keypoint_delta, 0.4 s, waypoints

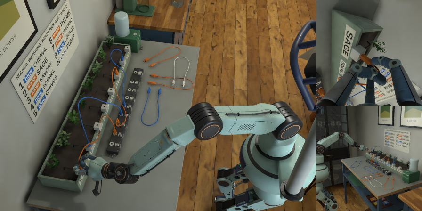R -321 1113 587, -84 43 35, -39 -91 16, 19, tips 0 27 102, 7 10 142, -9 10 143. Base. Camera 2072, 0 77 64, 100 -1 0

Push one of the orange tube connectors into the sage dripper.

R499494500494487502508520497t500500502i488490492m513489491
